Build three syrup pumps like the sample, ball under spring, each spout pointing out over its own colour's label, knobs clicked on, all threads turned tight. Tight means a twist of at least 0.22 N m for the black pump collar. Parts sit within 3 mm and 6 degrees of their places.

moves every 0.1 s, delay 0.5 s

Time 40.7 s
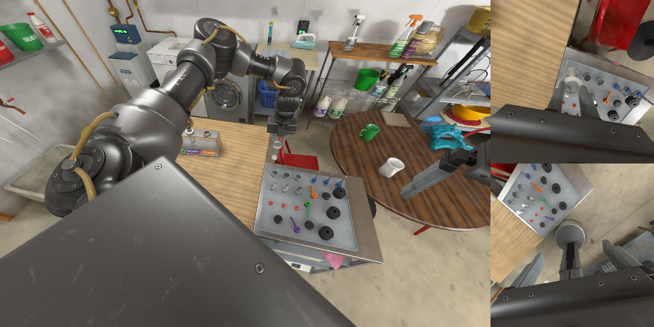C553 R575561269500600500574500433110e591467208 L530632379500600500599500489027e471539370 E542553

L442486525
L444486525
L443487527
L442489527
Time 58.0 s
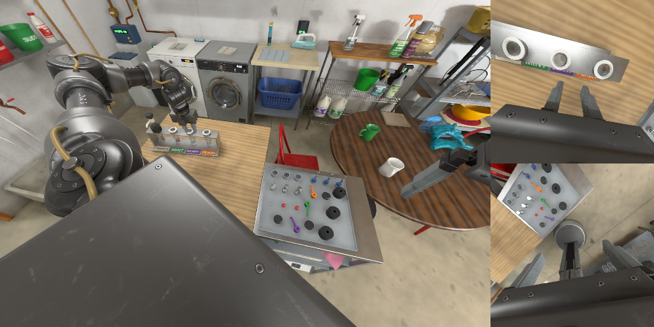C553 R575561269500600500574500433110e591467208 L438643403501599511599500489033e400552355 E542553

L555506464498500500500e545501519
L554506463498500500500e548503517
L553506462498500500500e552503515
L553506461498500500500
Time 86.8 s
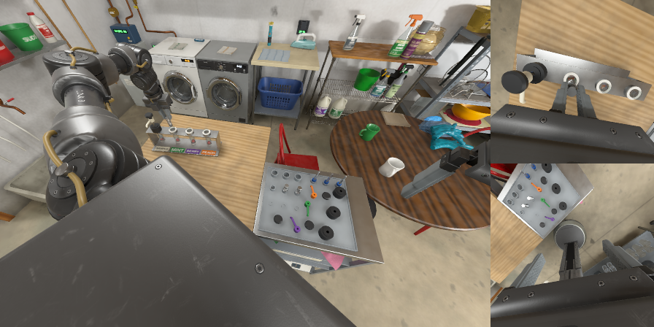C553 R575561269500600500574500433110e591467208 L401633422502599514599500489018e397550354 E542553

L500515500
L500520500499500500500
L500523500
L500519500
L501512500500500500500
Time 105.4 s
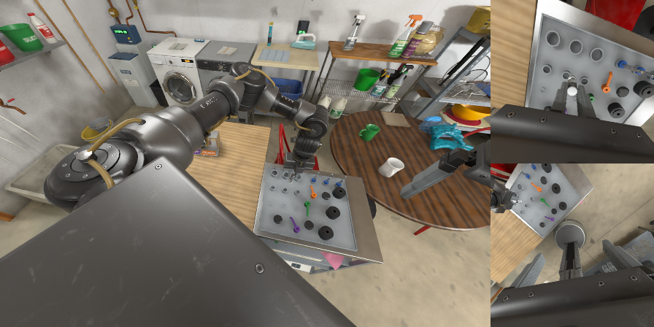C553 R575561269500600500574500433110e591467208 L547653351500600500599500489018e491556365 E542553

L446484535
L446484534
L447483535e452485496
L446483534e455480493
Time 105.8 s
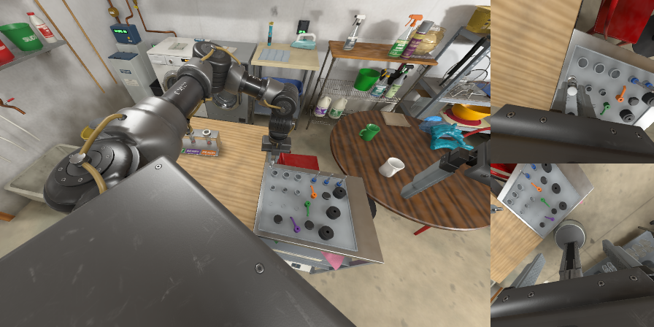C553 R575561269500600500574500433110e591467208 L525644366500600500599499489018e467550372 E542553

L447483534e460485492
L447483534e462492491
L446484535e467496491
L445487535e469497490
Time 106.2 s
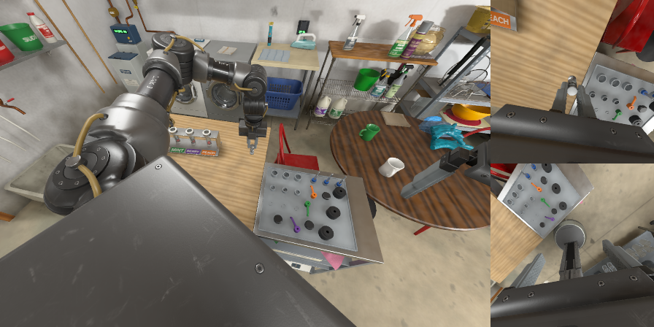C553 R575561269500600500574500433110e591467208 L502637381500600500599500489018e444545372 E542553

L447489535
L451493532
L456497528
L465505523
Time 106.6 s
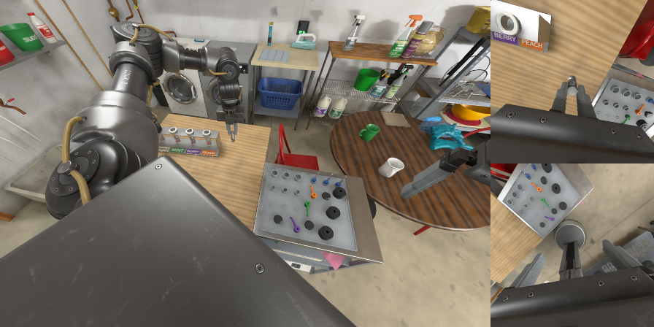C553 R575561269500600500574500433110e591467208 L479630396500600499599500489018e427541368 E542553

L474512518
L485516511
L494517504
L499512501
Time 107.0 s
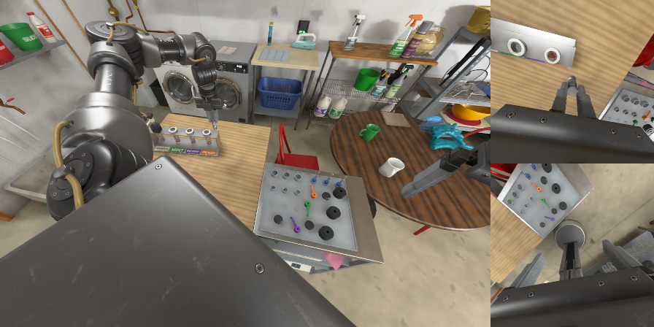C553 R575561269500600500574500433110e591467208 L458626409501600499599499489018e420541365 E542553

L500506500
hold
L501500499
hold
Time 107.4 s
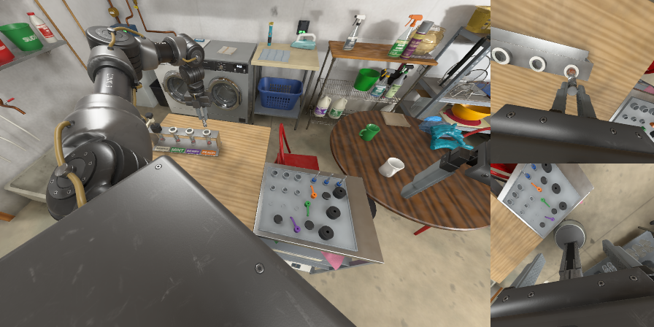C553 R575561269500600500574500433110e591467208 L448631416500600499599500489018e420544366 E542553

hold
hold
L500504500
L500509500
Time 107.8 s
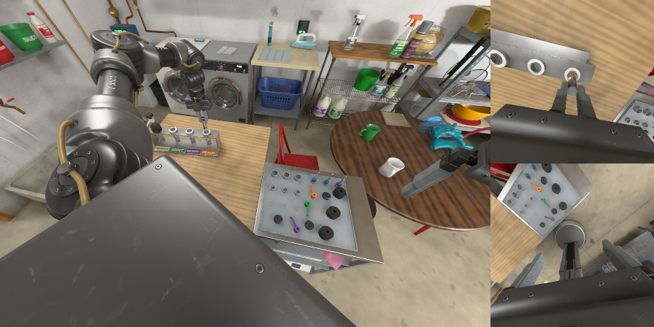C553 R575561269500600500574500433110e591467208 L448634416500600500599500489018e420544366 E542553

L500513500
L500514501
L500520500
L500524500499500500500
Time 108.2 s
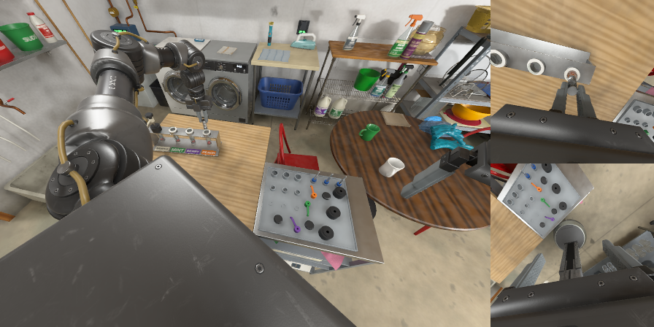C553 R575561269500600500574500433110e591467208 L448634416500600500599500489018e420545366 E542553

L500520500
L500512500
L501505500
hold
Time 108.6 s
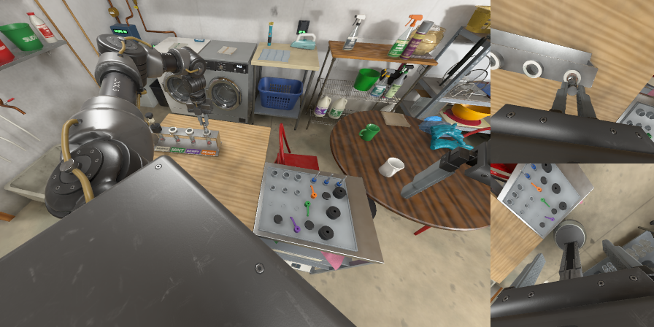C553 R575561269500600500574500433110e591467208 L448641416500600500599500489018e422548367 E542553

hold
hold
L500500500500500500511
hold
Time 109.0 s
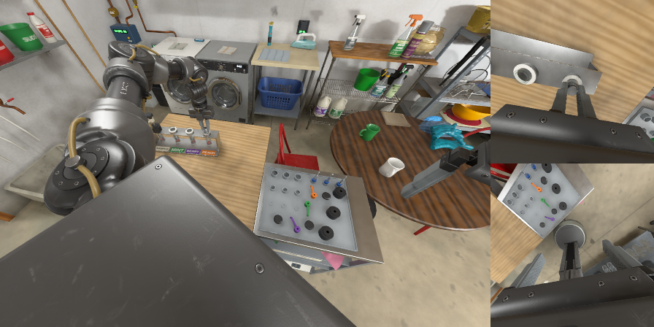C553 R575561269500600500574500433110e591467208 L448647416500600499599500489018e424551367 E542553

hold
hold
hold
hold
hold
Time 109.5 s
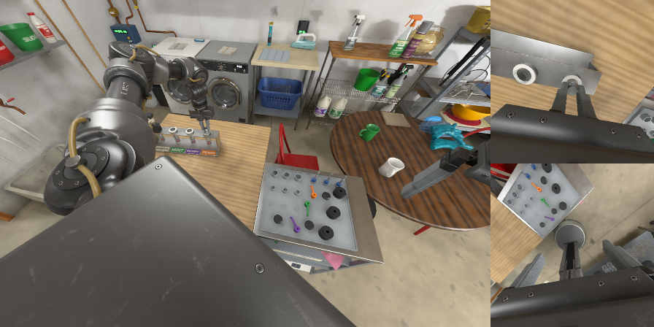C553 R575561269500600500574500433110e591467208 L448647416500600499599500489018e424551367 E542553

hold
hold
L500493500
L500486499
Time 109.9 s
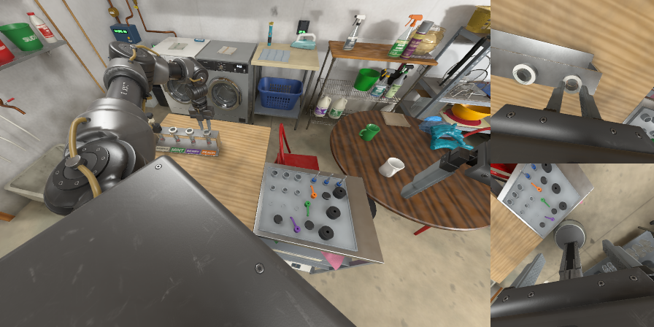C553 R575561269500600500574500433110e591467208 L448647416500600499599500489029e424551368 E542553

L500484499
L500487500
L500492500
hold
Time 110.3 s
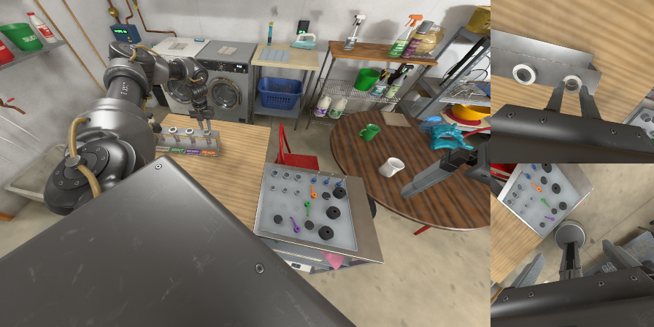C553 R575561269500600500574500433110e591467208 L448647416500600499599500489029e423550367 E542553

hold
hold
B500500499
B500500492
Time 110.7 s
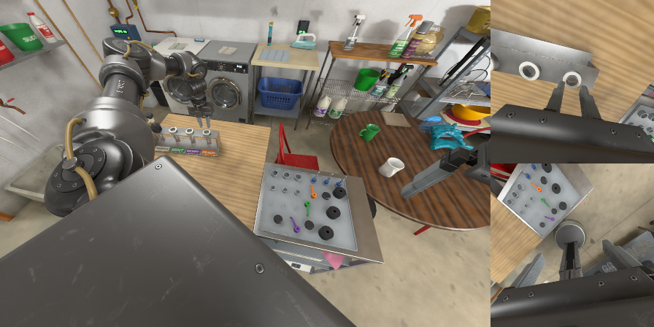C553 R575561269500600500574500433110e591467208 L448641416500600499599500489029e422548367 E542553

B500500480
R501500499 B500500464
L503499500 B500500451
B500500440
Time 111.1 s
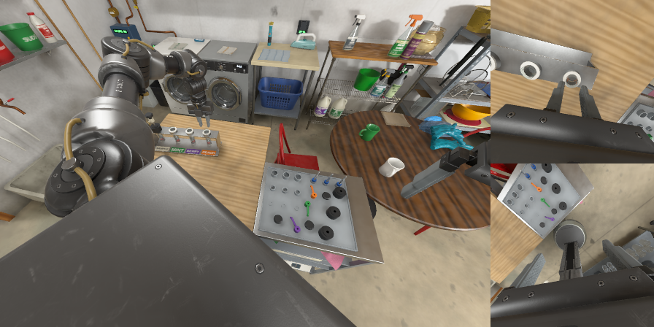C553 R575561269500600500574500433110e591467208 L448641416500600499599500489029e422548367 E542553

L503499499 B500500433
R501500498 L502499499 B500500429
B500500427
B500500427
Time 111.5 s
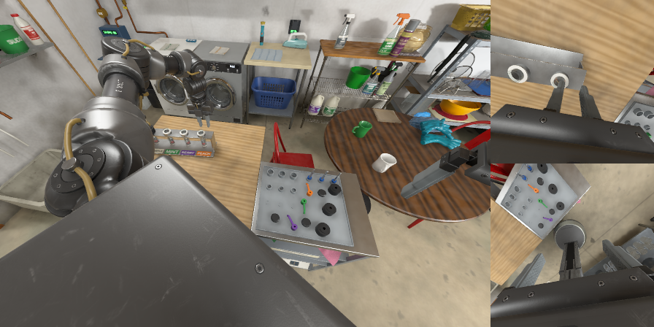C553 R576561269500600500574500433110e591467205 L448641416500600499599500489029e426548368 E542553

B500500433
B500500440
R500500500 B500500450
L498500500 B500500463
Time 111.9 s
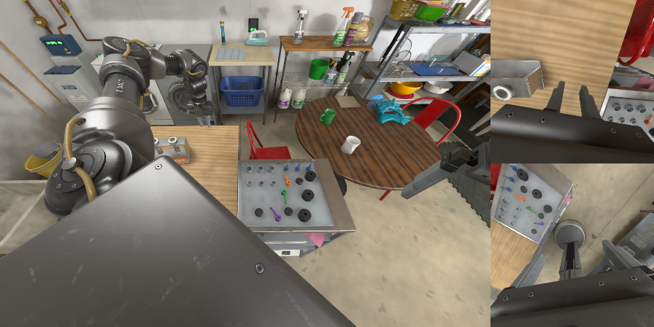C553 R575561269500600500574500433110e591467204 L448641416500600499599500489029e427548369 E542553

B500500477
R498499501 L497500500 B500500491
L497500499
R498500501
